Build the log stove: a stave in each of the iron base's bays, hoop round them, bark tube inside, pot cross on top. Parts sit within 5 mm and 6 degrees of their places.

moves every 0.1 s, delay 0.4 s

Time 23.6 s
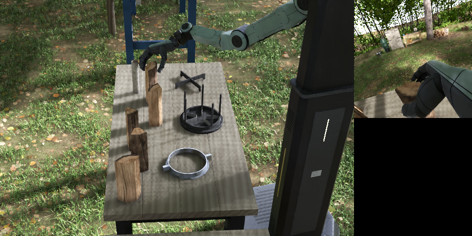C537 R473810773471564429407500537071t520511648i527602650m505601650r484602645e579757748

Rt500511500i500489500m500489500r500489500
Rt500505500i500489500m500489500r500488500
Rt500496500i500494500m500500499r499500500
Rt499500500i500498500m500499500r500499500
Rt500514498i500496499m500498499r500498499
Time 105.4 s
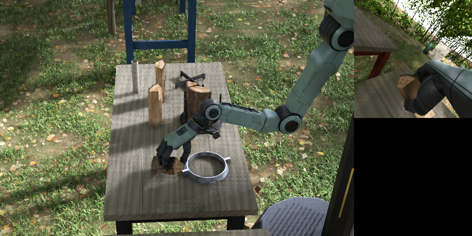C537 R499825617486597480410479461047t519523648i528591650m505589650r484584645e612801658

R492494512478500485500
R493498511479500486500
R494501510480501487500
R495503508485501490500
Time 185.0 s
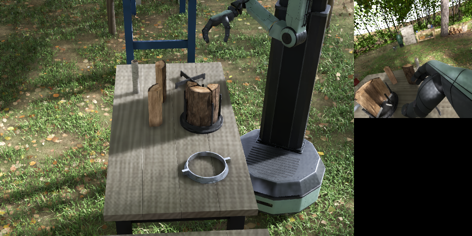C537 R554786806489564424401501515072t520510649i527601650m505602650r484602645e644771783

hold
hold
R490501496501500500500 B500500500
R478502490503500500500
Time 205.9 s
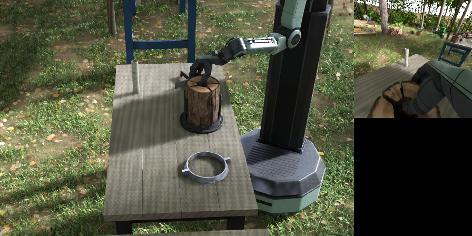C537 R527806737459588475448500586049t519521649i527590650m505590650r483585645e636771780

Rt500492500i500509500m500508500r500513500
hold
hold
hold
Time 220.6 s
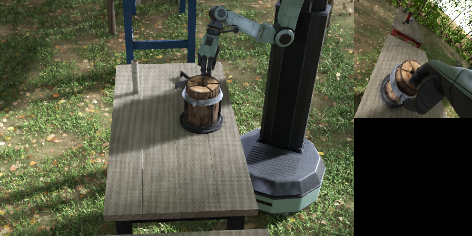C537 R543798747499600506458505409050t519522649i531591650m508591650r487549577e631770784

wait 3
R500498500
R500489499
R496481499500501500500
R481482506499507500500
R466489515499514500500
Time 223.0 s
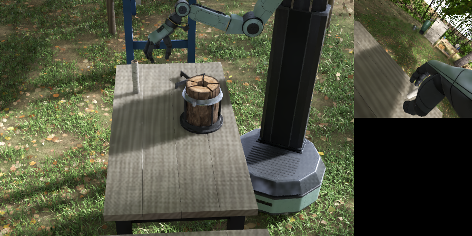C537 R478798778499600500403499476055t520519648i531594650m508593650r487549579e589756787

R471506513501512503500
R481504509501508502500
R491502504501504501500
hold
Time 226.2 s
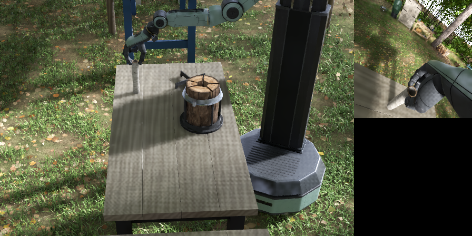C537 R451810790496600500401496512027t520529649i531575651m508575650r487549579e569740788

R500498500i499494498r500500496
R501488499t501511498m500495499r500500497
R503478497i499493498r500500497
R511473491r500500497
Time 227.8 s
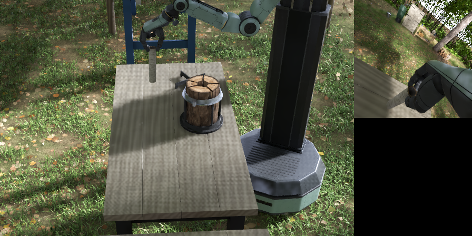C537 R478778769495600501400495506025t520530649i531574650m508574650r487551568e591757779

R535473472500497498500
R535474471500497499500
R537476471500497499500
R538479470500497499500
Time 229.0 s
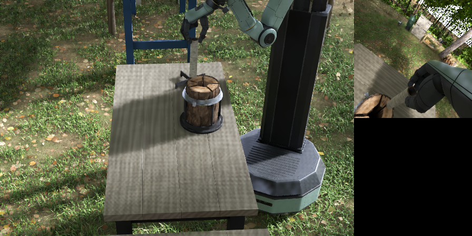C537 R527752731495600500400495493025t520530649i531574650m508574650r487551568e608763764

hold
Rt502511498i499494499m500495498r500501499
R500502500
R499511500501499499500
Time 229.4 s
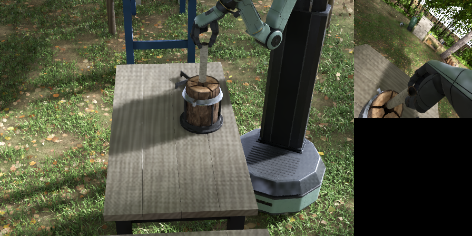C537 R533753726496600500400496492025t520530649i531574650m508574650r487551568e610763763

R499522500503499499500
R499533500502500500500
R500540500
R501543500
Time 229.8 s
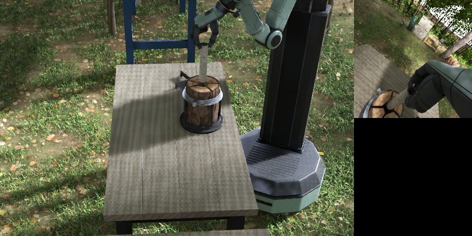C537 R533754726496600500400496492025t520530649i531574651m508574650r486552567e611764764

R501544501
R500544501
R500541501
R500534500
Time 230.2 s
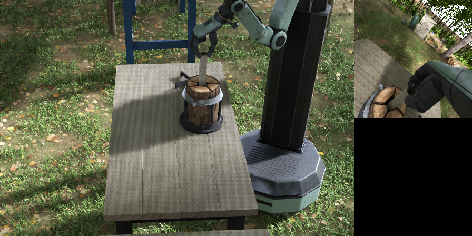C537 R533769726497600503400497491025t520530649i531574651m508574650r486552567e621768770

R500525500
R500518500
R500515500
R500513500
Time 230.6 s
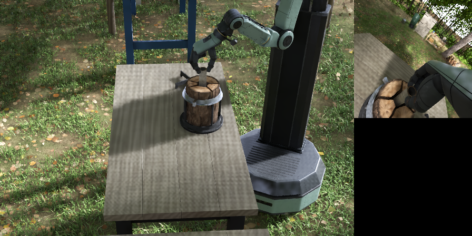C537 R533788727497600503400498491025t520530649i531574651m508574650r486552567e629770776

R500511500
hold
hold
hold
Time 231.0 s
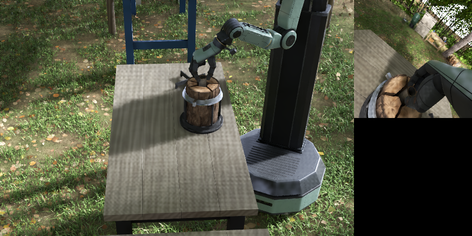C537 R533796727497600503400497491025t520530649i531574651m508574650r486552567e631770777

hold
Rt501507499i499496499m500497499
Rt500502500i500499500m500499500
Rt500499500i500501500m500501500
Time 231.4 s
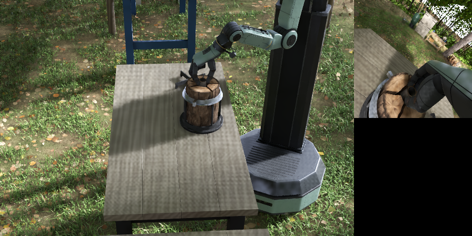C537 R533798727497600502400497491025t520530649i531574651m508574650r486552567e632770778

hold
Rt500499500i500501500m500501500
Ri500501500m500501500
Rt500496500i500504500m500504500
Rt500494499i499509499m500510499r500498504
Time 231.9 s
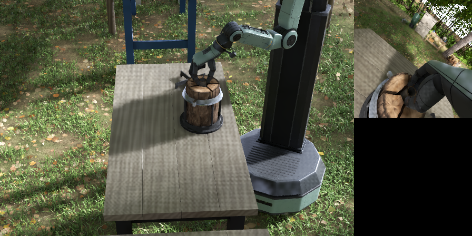C537 R533798727497600502400497491027t520529649i532575651m508575650r486552567e632770778

Rt500491499i499513499m500513499r500499506
Rt500491500i499513500m500513500r500499506
Rt500490500i500512500m500512500r500499507
Rt500489500i500511500m500511500r500499506
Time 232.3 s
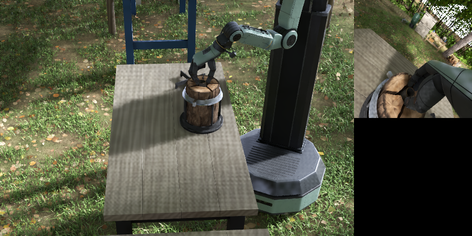C537 R533798727497600502400497491032t520526649i532578651m508578650r486552567e632770778

Rt500490500i500510500m500510500r500498505
Rt500494500r500499503
Rt500499500i500503500
hold
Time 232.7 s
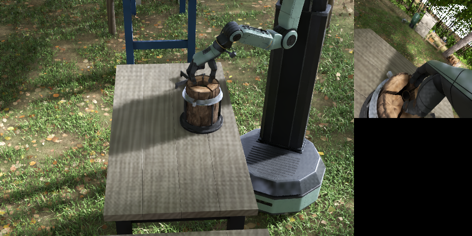C537 R533798727497600502400497491059t520515649i531594650m508594650r487550575e632770778

Rt500502500
Rt500502500
hold
hold
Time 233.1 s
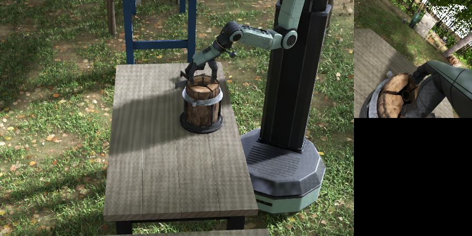C537 R533798727497600502400497491072t520510648i531602650m508602650r487548579e632770778

R500498500
R501490500
R501483500
R500483500
R500486499
hold
R500498500
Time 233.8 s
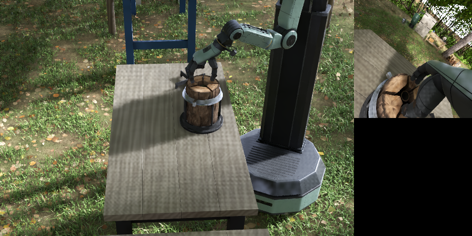C537 R533794727497600502400497491072t520510648i531602650m508602650r487548579e631770777

hold
hold
hold
Rt500497501i499505501m499491497
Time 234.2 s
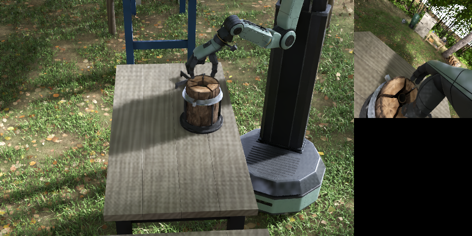C537 R533791726497600502400497491072t520510648i531602650m508602650r487548579e629770776

Rt500489501i495513501m498473485
Rt500484500i492515500m499455459
Rt500483499i490517497m500461451
Rt500486498m501479462
Rm501494482
Rm501498492
Ri500501500m501500494
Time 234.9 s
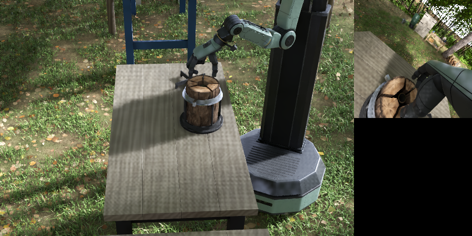C537 R533791726497600502400497491073t520498649i525616651m506564623r487548579e629770776

hold
Rm500501497
hold
R500501503t500507501i500498501
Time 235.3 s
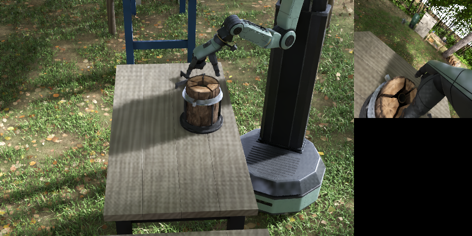C537 R533791726497600502400497491082t520487647i519625648m508552593r487548579e629770776

R500503514498502499500t500510501i500494501
R500506526496503499500t500512501i500491502
R499510538495504499500t500511500i500490501
R499513546495505498500t500511500i500490500
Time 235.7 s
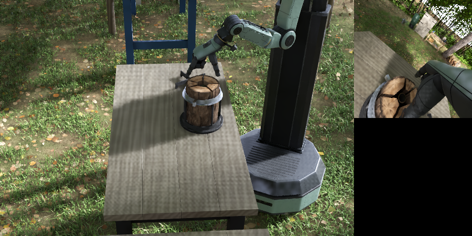C537 R533791727497600502400497491081t520488648i520625648m508553590r487548579e630770776

R497518548494506499500t500511500i500490500
R496522547494506500500t500511500i500490500
R496525545494506500500t500512500i500490500
R495527544494507501500t500511500i500489500
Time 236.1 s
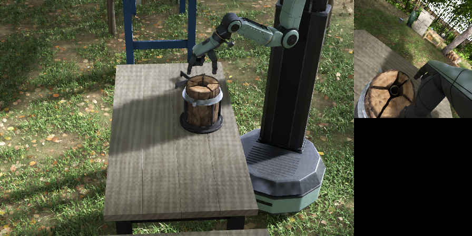C537 R533795742499600495400499497060t520503649i520612650m508553589r487548579e636771782

R495528544494507502500t500510500i500489500
R495529544495506502500t500507500i500489500
R494529543495506502500t500501500i500497500m500500499
R494529543495507502500t500497500i500499500m500499500
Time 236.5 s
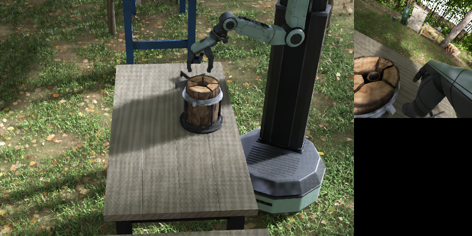C537 R531806762498599485400499507040t520517649i520600650m508553589r487548579e645771785

R494529543495507502500t499500500i500498500m500500501
R495529543495507502500t500501500m500500501
R495529544495507502500t500501500i500499500
R495529543495506502500t500502500i499499500
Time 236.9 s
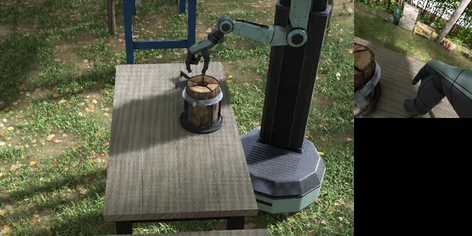C537 R528819782494597476401498517032t520521649i520592650m508553589r487548579e647771785

R494527541496506502500t500504499i500496499m500500499
R495524535497506502500t500501500i500499500m500500499
R496518526497504502500m499500500
R498512517498503501500t500499500m500500501
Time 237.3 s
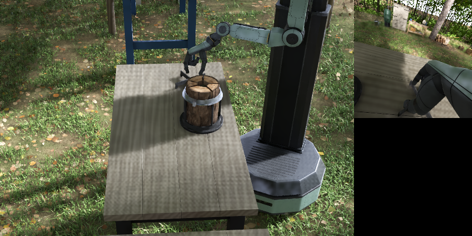C537 R526832801489594468404497526030t519522649i520590650m508552590r487548579e643771785

R499505508
hold
hold
hold
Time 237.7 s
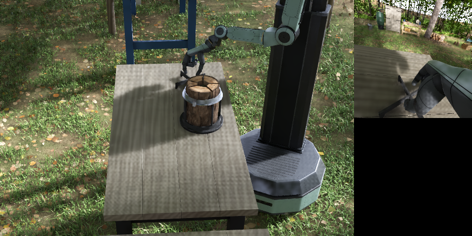C537 R524840813484592464406497533028t519523649i520589650m508552589r487548579e637771788

R500500500
R500502500
R499510498
R498517495
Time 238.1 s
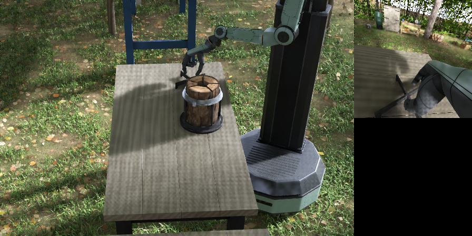C537 R524840813484592464406496533028t519523648i520589650m508552590r487548579e637771788

R498518495
R498514497
R499507499
hold
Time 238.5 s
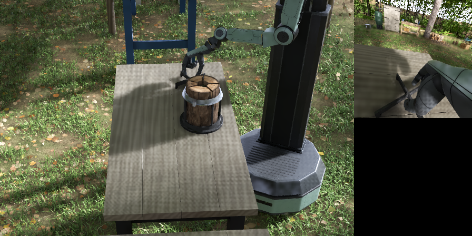C537 R524844812484592464406497533028t519523648i520589650m508552590r487548579e636771789

hold
Rt500502501i500497500
Rt500504501i500495500
Rt500505500i500495500
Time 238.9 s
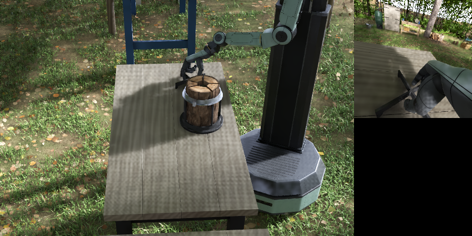C537 R523848812484592464406496533028t519523648i520589650m508552590r487548579e635771789

Rt500506500i500494500
Rt500506500i500494500
Ri500494500
Rt500505500i501494500
Rt500505500i501494500
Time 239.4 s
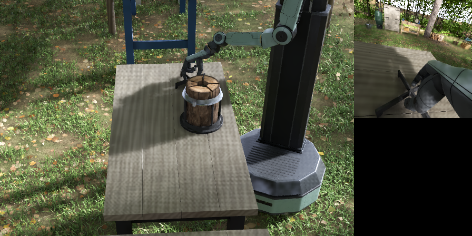C537 R523848812484592464406497533021t520528649i520584650m508552590r487548579e635771789

Rt500505500i501494500
Rt500505500i501494500
Rt500505500i501494500
Rt500506500i501494500
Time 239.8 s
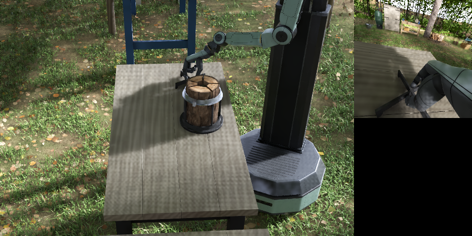C537 R523848812484592464406497533011t520534649i521577650m508552590r487548579e635771789

Rt501508497i501492497m500500499
Rt502518494i502482493m500500496r500500497
Rt504527489i505473487r500500496
Rt504527489i505473488m500500496
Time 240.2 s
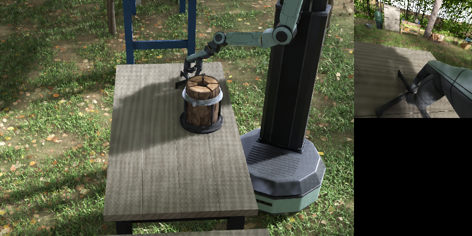C537 R523848812484592464406496533004t519539649i522572651m508552590r487548579e635771789

R500496499t503523492i504477491m500500496r500500497
R500486498t503515495i503484494m500500496r500500497
R500473495500499501500t503513496i503486495m500500496r500500497
R501462486500496501500t503517495i503483494m500500496r500501497
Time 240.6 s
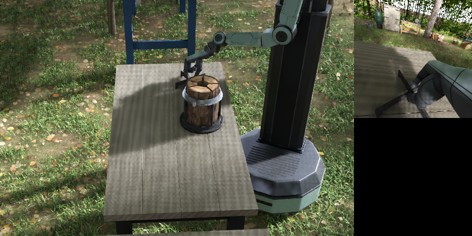C537 R523848811484592464406497533000t519541648i522569650m508552586r487548576e635771789

R503457476500494500500t503520493i503480492m500500496r500501497
R504457471500493500500t504523492i504477491m500500496r500501497
R503458468500493500500t505526490i505475489m500500497r500501497
R503458467499493500500t504528489i504473488m500501497
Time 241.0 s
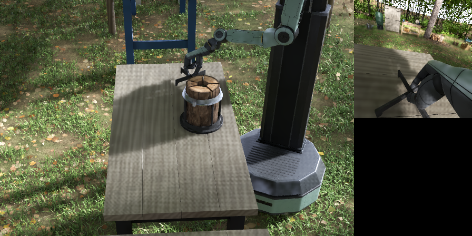C537 R523838808484592464405496531001t519541648i522569650m508553581r487549572e638771787

R504459467499492500500t506528489r500501498
R504459467499492499500i505474488r500502498
R503460466499492499500
R503460464499492500500
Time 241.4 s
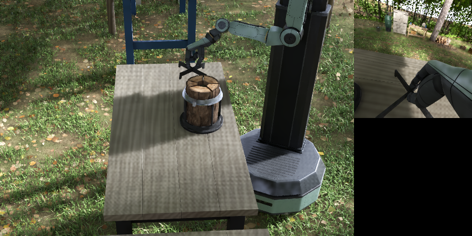C537 R525819794488592463402496521001t519541648i522568650m508553577r487550569e643771785

R504462463499492500500
R504464461499492500500
R505470458499491500500
R505479454499491500500
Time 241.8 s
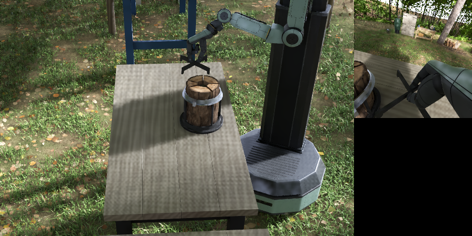C537 R527802779493592462401496510001t518541648i522568650m508554576r487552567e644771785

R505487450499492500500
R506495449499492500500
R507500449499492500500
R506503451499493500500
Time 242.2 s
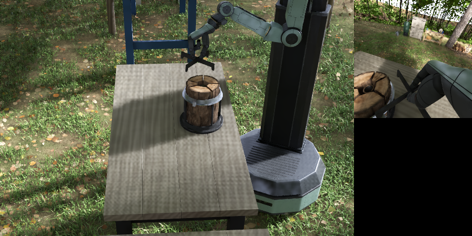C537 R529789760497592462400496497001t518541648i522568650m508554576r487552567e641771785

R505505457499493500500t507528489
R504505468499495500500
R502504480499497500500
R501502491
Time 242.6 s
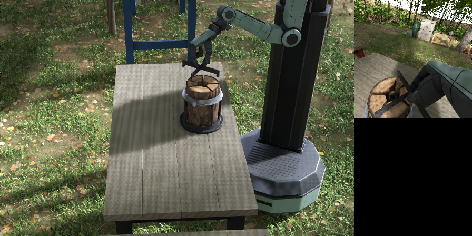C537 R532789737502592462401496486001t518541648i522568650m508554576r487552567e638771784

hold
hold
R499505501501499499500
R499510501502499498500
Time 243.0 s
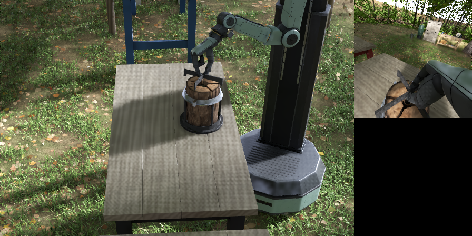C537 R533791727504592462402496480001t519541648i522568650m508554576r487552567e637771783

R499511501
R500509501
R501509501
R501507500t508528489i504475489
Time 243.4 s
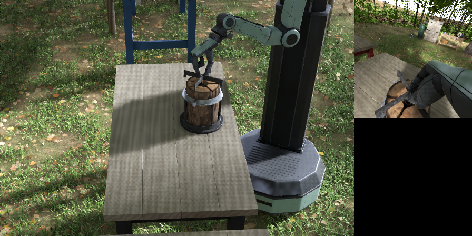C537 R533794727506593463402498479001t519541648i522568650m508554576r487552567e636771783

R500504500
hold
hold
hold
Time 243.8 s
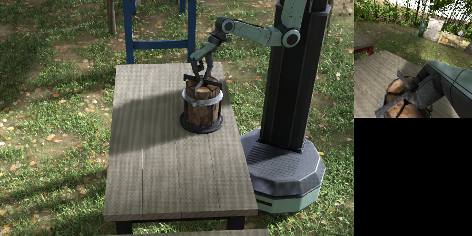C537 R533798728506593463402499479001t519541648i522568650m508554576r487552567e637771783

R500500500t504514495i502487495
Rt499500500i500499500
Rt500499500i500501500
hold
Rt501500500i500501500
Rt501499500
Rt500496500i499505500m500500501r500500501
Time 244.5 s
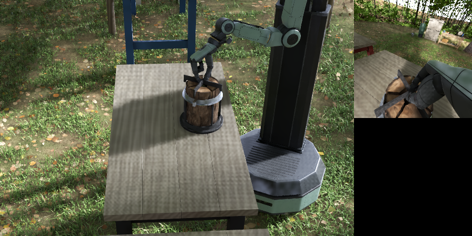C537 R533799727506593463402498479004t519539649i522570650m508554576r487552567e637771783

Rt500491499i498510499m500500502r500498505
Rt500487500i497515499m500499509r500498506
Rt500488500i498513500m500499506r500499506
Rt500490500i499511500m500497506r500499507
Rt500491500i500509500m500500506r500499506
Rt500490500i500510500m500500506r500498505
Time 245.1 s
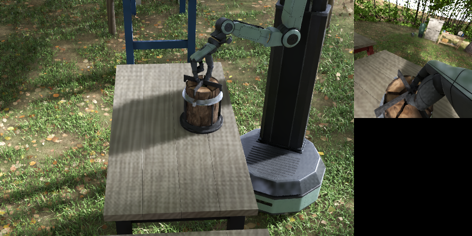C537 R533799727506593463402498479013t519533648i521577650m508554577r487551570e637771783

Rt500489500i500511500
Rt500488500i500511500
Ri500509500
hold
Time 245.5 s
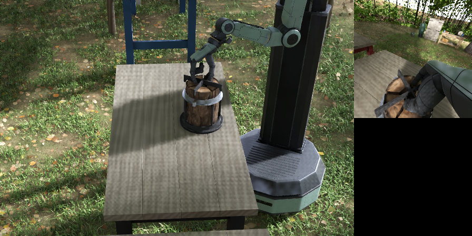C537 R533799727506593463402498479032t519520648i520592650m508552586r487549578e637771783

hold
hold
hold
hold
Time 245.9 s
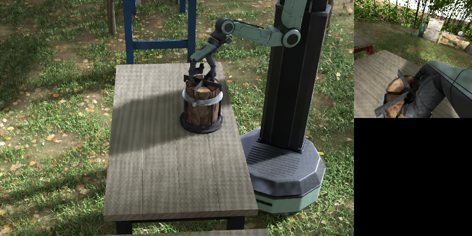C537 R533799727506593463402498479051t519508648i520604650m508552589r487548579e637771783

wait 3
R500494501
R500484504
R501475506
R505468508
R512464510
R520462512
